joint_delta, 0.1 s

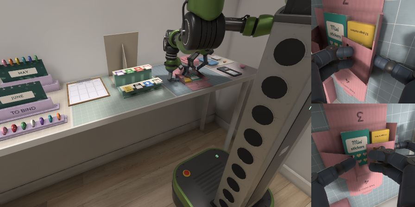R joints -35 -8 100 -16 -106 -52, 352 -23 863, 3 33 -94, 9 94 33, 19, tips 0 -20 131, 12 16 131, -12 16 130. L joints -21 -8 91 -7 -85 -74, 376 46 813, -5 -54 -84, 8 84 -54, 30, tips 0 24 129, 12 -23 130, -12 -23 130. Torso joints 754. Base. Camera -304 576 1199, 74 -39 -55, -48 -88 -3

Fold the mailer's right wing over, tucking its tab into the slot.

R528478566511479465505t500500500i500504500m500504500 L498501497501502502497t500498500i500501499m500501499 B500500500
